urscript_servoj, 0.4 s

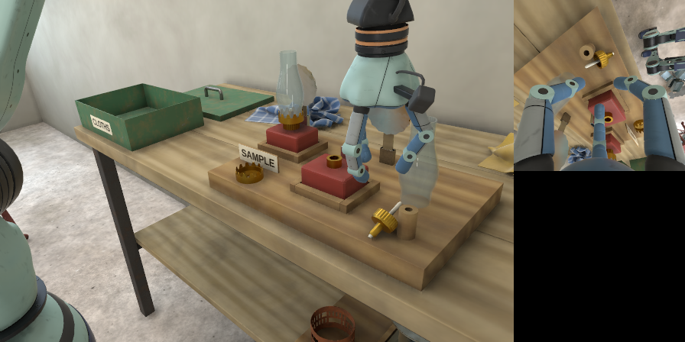R joints 26 14 95 7 59 -157, 439 -200 130, 4 0 -100, -62 79 -2, 49, tips 0 -33 147, 28 16 147, -28 16 147. Torso joints 144. Base. Camera 47 -516 370, 48 76 -44, 82 -56 -8
servoj([0.4477, 0.2390, 1.6566, 0.1227, 1.0366, -2.7345])
rq_move(167)
set_thumb([0.000, -0.033, 0.147])
set_index([0.028, 0.016, 0.147])
set_middle([-0.028, 0.016, 0.147])
set_torso([0.144])
set_base([0.000, 0.000, 0.0000])

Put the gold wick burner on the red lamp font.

servoj([0.5166, 0.1495, 1.8204, 0.3081, 0.8368, -2.1071])
rq_move(155)
set_thumb([0.000, -0.036, 0.147])
set_index([0.031, 0.018, 0.147])
set_middle([-0.031, 0.018, 0.147])
set_base([0.000, 0.000, 0.0001])
